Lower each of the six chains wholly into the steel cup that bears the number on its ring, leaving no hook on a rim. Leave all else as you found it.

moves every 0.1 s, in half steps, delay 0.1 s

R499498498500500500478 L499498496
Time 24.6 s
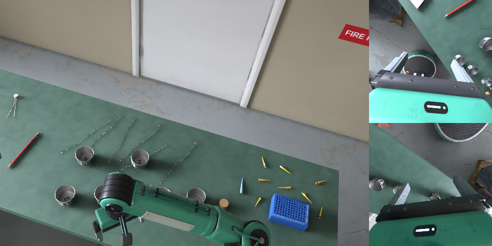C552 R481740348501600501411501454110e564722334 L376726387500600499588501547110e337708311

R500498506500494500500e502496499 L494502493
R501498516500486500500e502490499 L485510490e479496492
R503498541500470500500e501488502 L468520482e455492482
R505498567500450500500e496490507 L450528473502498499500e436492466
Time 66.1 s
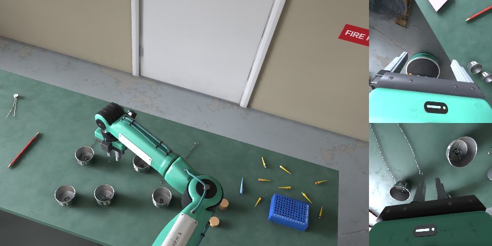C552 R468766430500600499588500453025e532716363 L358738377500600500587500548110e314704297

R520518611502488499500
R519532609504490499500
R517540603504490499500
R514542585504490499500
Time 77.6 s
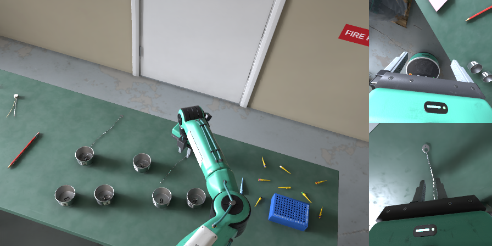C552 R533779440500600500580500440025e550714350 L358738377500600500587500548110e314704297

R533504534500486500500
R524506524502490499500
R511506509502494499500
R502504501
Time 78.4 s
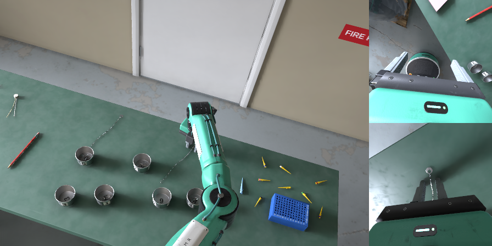C552 R539781446500600500585500448025e545716354 L358738377500600500587500548110e313704297

hold
hold
hold
hold
R489488482
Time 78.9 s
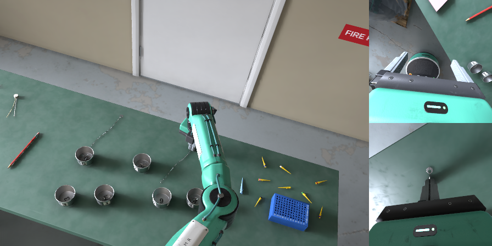C552 R539781446500600500585500448001e545716354 L358738377500600500587500548110e314704297

R475476465
R460454447
R450436435
R445420431
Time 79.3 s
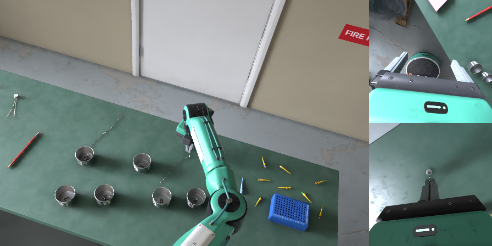C552 R533775438500600500585500448001e554713346 L358738377500600500587500548110e314704297

R442412429
R442406429501500502500
R444406429503500503500
R447406432506500507500
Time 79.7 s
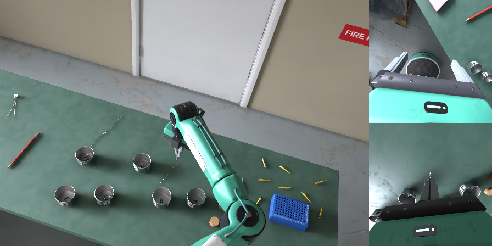C552 R521757424500600501585501448001e561710338 L358738377500600500587500548110e314704297

R449406438509500508500
R444408443509500508500
R438408451507500508500
R430410458502500508500e486482517 Le505502503
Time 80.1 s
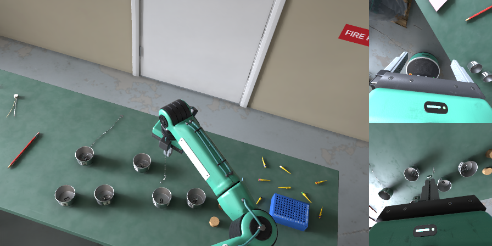C552 R510738411495600508585508448001e564708334 L358738377500600500587500548110e314704297

R423416464500500506500
R414434471499500504500
R407458475497500503500
R395478476
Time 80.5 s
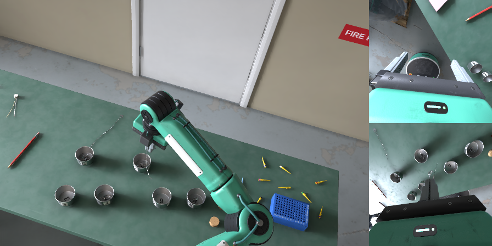C552 R493723404491599509584512448001e558704342 L358738377500600500587500548110e314704298

R386492475497500503500e448482550
R380498472497498503500
R380496472497498503500
R380498472497500503500
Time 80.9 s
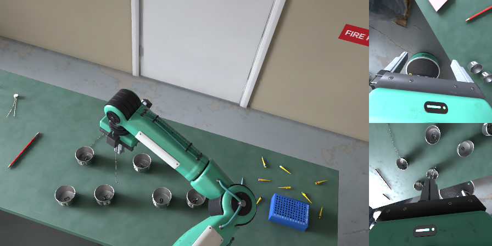C552 R469722399490599506585512448001e546701353 L358738377500600500587500548110e314704298

R382498472
R393498475499500502500e429484543
R406498477
R424498480498500501500
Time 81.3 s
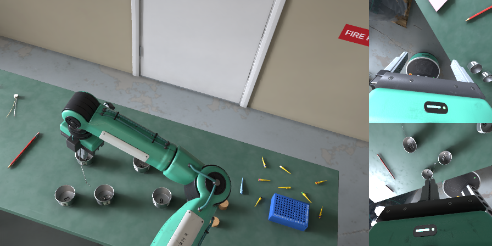C552 R445722395489599504584512448001e531698362 L358738377500600500587500548110e314704298

R437498483498500501500
R453498489
R466498491
R481498493
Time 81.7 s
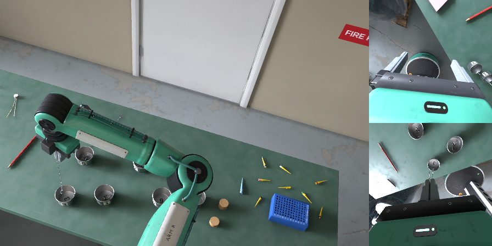C552 R433722392489599503584512448001e522697366 L358738377500600500587500548110e314704298

hold
hold
hold
R499498498498500501500
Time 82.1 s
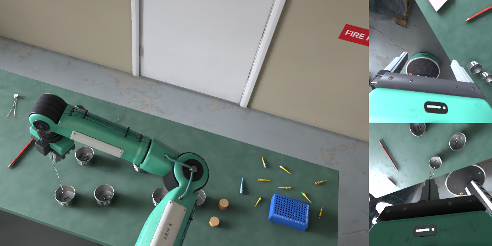C552 R431722392488599503584512448001e522697367 L358738377500600500587500548110e314704298

hold
hold
hold
hold
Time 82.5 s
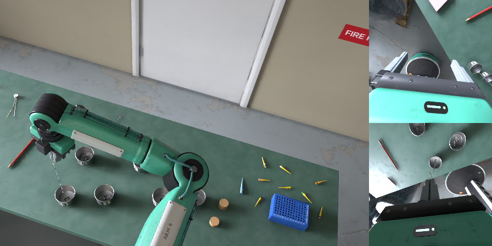C552 R431722392488599502584511447001e522697367 L358738377500600500587500548110e314704298

R501514498501500498500
R501536498501500496500
R501564496499500496500
R498582492499500496500e506526500
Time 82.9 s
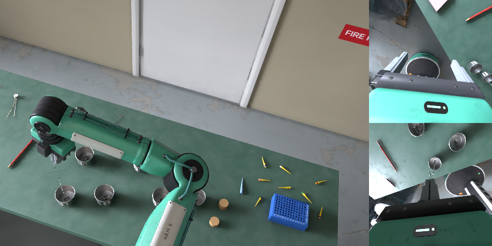C552 R431727392490599503584510447001e522700367 L358738377500600500587500548110e314704298

R497594488499500496500
R494594485499500496500
R493596483498500494500
R493596483
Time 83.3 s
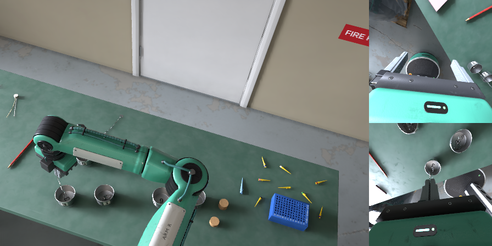C552 R430748390493600501585507447001e523707367 L358738377500600500587500548110e314704298

R494592487499500496500
R498588492499500496500e487530504
R499574498501500496500e487522506
R500558500501500496500
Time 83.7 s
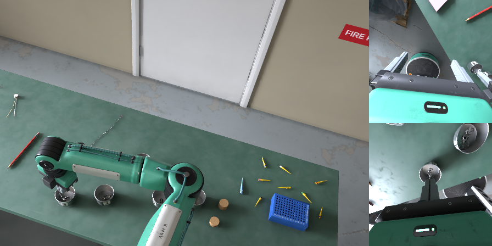C552 R430767388497600500585503447001e521713368 L358737377500600500587500548110e314703298

R500538500499500496500
R500516500499500496513
R501506498
hold
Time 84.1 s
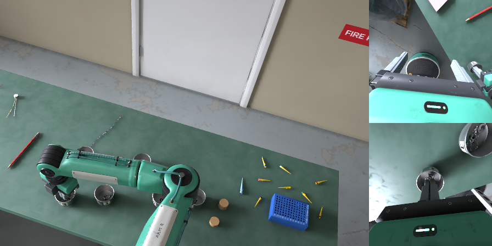C552 R430775389500600500585500447015e520716368 L358738377500600500587500548110e314704298

hold
hold
R499498496
hold
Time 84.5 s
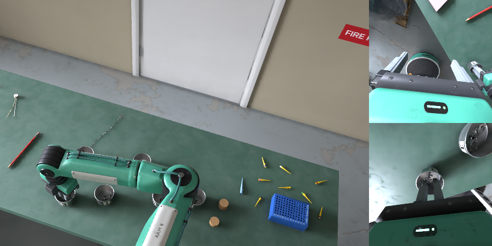C552 R430775389500600500585500447014e520716368 L358738377500600500587500548110e314704298

hold
hold
R499476498
R501456502500500500511
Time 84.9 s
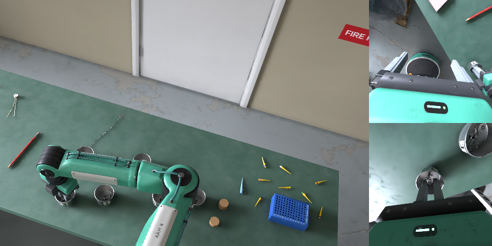C552 R430774389500600500585500447014e520715368 L358738377500600500587500548110e314704298

R507452523502500499500
R516464549
R528480582502500499500
R534492605e496494501
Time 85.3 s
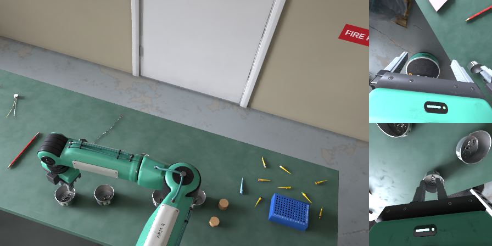C552 R433766399500600501585501447025e520713368 L358738377500600500587500548110e314704298

R540498616504502501500e487492506
R540498617
R540498616
R538498616506500500500
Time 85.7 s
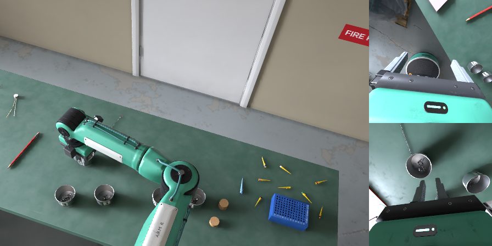C552 R442766424499600502584502447025e517712369 L358738377500600500587500548110e314704298

R538510616
R540520616506502498500
R537532614
R536538610506502500500e408516520
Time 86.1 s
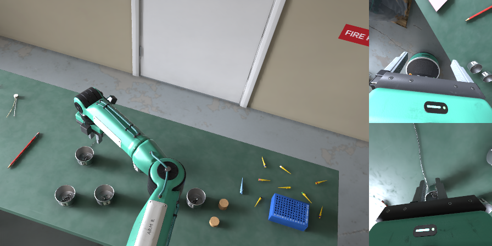C552 R450770450499600504584503446025e506714373 L358738377500600500587500548110e314704298

R531538591e406514513
R523534566
R512524534
R503512510504500499500
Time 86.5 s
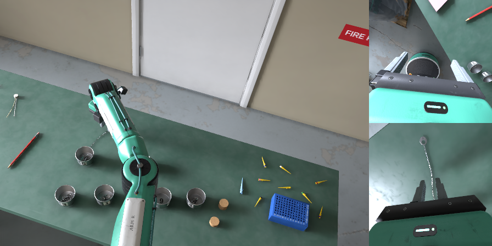C552 R455778465499600505584504445025e489717375 L358738377500600500587500548110e314704298

R499504498
hold
R499498496
hold
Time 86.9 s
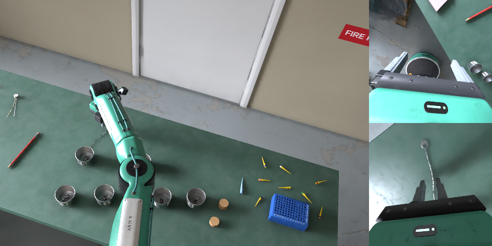C552 R456779465499600507584505445025e490717375 L358738377500600500587500548110e314704297

R499498496
R506500500501500496500
R516502506504500491500
R517506508504502491500
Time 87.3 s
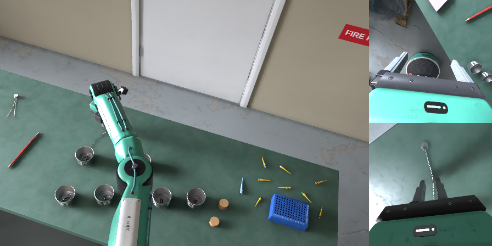C552 R457779467502600507584502445025e488717375 L358738377500600500587500548110e314704298

R514508504502502493500
R508506500501500496500
R503502497501500498500
R500500494
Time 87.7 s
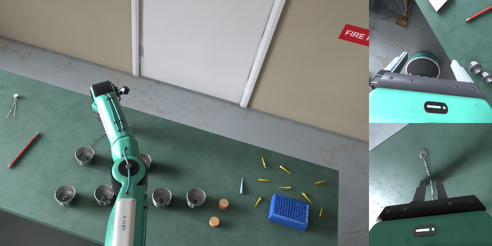C552 R459781468505600508583500445025e485718375 L358738377500600500587500548110e314704298

hold
hold
R500500494500500500474
hold
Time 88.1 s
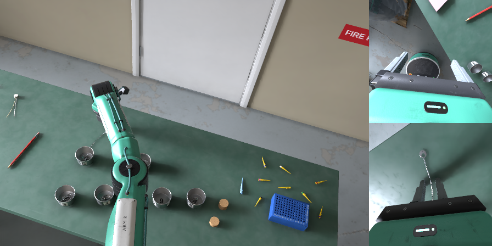C552 R459781468505599509583500445023e485718375 L358738377500600500587500548110e314704298

R500500494
hold
hold
hold
R490490480
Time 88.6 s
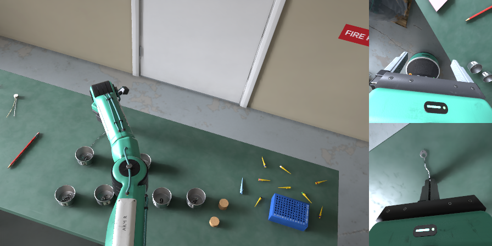C552 R459781468505599509583501445002e485718375 L358738377500600500587500548110e314704298

R479478462498500501500
R465454444497500503500
R455434430493500504500
R449418423493500504500e535462498
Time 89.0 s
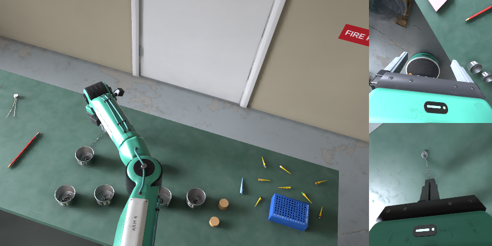C552 R452773458504600506583500445002e498715374 L358738377500600500587500548110e314704298

R447410424493500504500
R450406429493500504500
R454406434493500504500
R461406445495500504500
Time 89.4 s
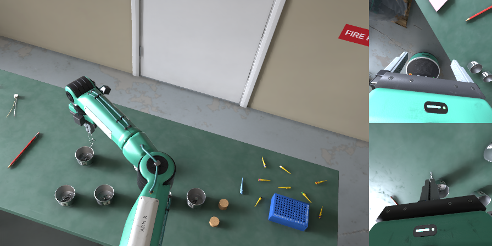C552 R442755443501600502583500445002e504707373 L358738377500600500587500548110e314704298

R468406453497500503500
R479408462499500504500e496462499
R491416469e503464495
R511434472
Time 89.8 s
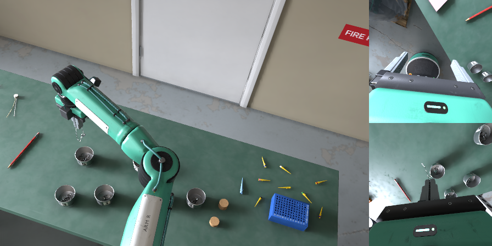C552 R438736435499600502583502445002e505699372 L358738377500600500587500548110e314704298

R528456473498500501500
R547476470
R560490464
R575496456
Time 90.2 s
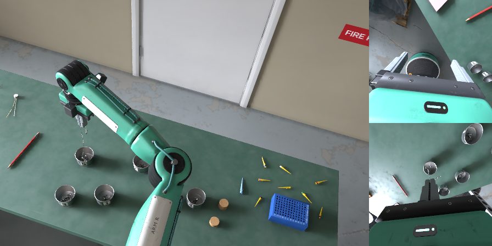C552 R447731429499600501583502445002e516698369 L358738377500600500587500548110e314704298

R585498448
R594498444e590508459
R600496442e589506454
R602496441e587512448
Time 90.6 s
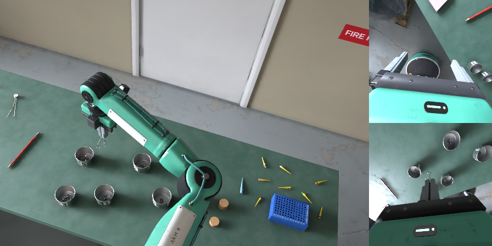C552 R466731418499600501583502445002e536700360 L358738377500600500587500548110e314704298

R600496442e583512443
R600496442
R600496442
R598498443
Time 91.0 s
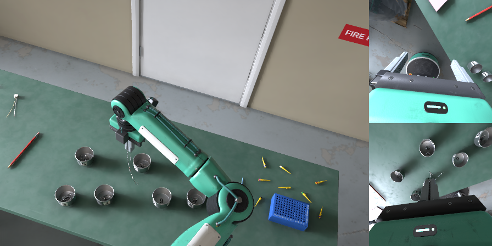C552 R488731406499600501583502445002e554703346 L358738377500600500587500548110e314704298

R591498447
R578496454
R567496460
R553498468
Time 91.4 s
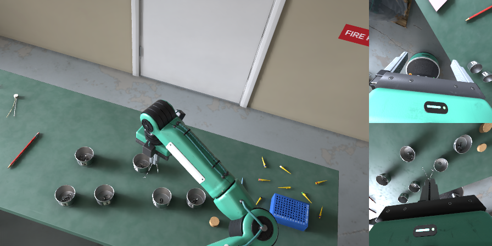C552 R505731396499600501583502445002e566707332 L358738377500600500587500548110e314704298

R539498476
R524498483
R513498488
R505496494
